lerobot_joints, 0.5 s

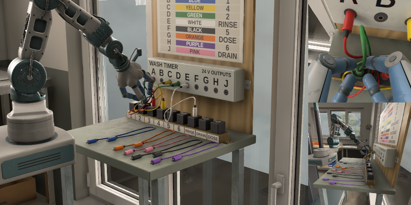R joints -63 82 9 129 -18 6 114, 586 100 106, 63 11 -77, -42 -79 -45, 23, tips 0 -20 157, 24 0 158, 0 21 158, -22 0 158. Torso joints 577. Base. Camera -643 -1367 523, 64 73 -23, 75 -66 -2
{"j1.pos": -62.9, "j2.pos": 82.3, "j3.pos": 9.2, "j4.pos": 128.6, "j5.pos": -18.2, "j6.pos": 5.7, "j7.pos": 113.9, "grip.pos": 14, "thumb_x.pos": 0.0, "thumb_y.pos": -20.2, "thumb_z.pos": 157.5, "index_x.pos": 24.4, "index_y.pos": 0.0, "index_z.pos": 158.2, "middle_x.pos": 0.0, "middle_y.pos": 21.3, "middle_z.pos": 157.8, "ring_x.pos": -21.8, "ring_y.pos": 0.0, "ring_z.pos": 157.6, "t1.pos": 576.8, "forward.pos": 0.0, "left.pos": 0.0, "turn_left.pos": 0.0}

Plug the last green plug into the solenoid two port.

{"j1.pos": -63.0, "j2.pos": 82.2, "j3.pos": 9.2, "j4.pos": 128.5, "j5.pos": -18.1, "j6.pos": 5.7, "j7.pos": 114.1, "grip.pos": 0, "thumb_x.pos": 0.0, "thumb_y.pos": -9.8, "thumb_z.pos": 154.3, "index_x.pos": 6.9, "index_y.pos": 0.0, "index_z.pos": 152.2, "middle_x.pos": 0.0, "middle_y.pos": 7.0, "middle_z.pos": 152.5, "ring_x.pos": -6.1, "ring_y.pos": 0.0, "ring_z.pos": 152.3, "t1.pos": 576.8, "forward.pos": 0.2, "left.pos": 0.0, "turn_left.pos": 0.0}
